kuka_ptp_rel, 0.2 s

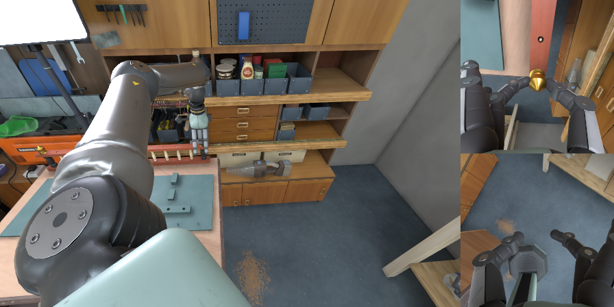R joints 112 46 -113 126 -71 -16 -102, 533 -204 219, 43 -1 -90, -2 -100 0, 40, tips 0 -30 145, 23 102 129, 0 28 147, -23 103 129. L joints 107 64 -134 52 -71 24 -49, 492 683 137, 0 0 -100, 61 79 0, 19, tips 0 20 144, 23 -89 140, 0 -17 146, -23 -81 144. Torso joints 928. Base. Head 48 42. Camera 112 65 701, 49 55 -67, 74 -67 0

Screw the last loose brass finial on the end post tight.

R: PTP_REL {A1 -0.28, A2 -0.05, A3 -0.14, A4 -0.07, A5 0.20, A6 -0.33, A7 -0.07}
R: GRIP(40.3)
L: PTP_REL {A1 -1.42, A2 0.62, A3 2.68, A4 -0.31, A5 -0.67, A6 -1.20, A7 -25.75}
L: GRIP(4.5)
SET_torso({t1 2.4})
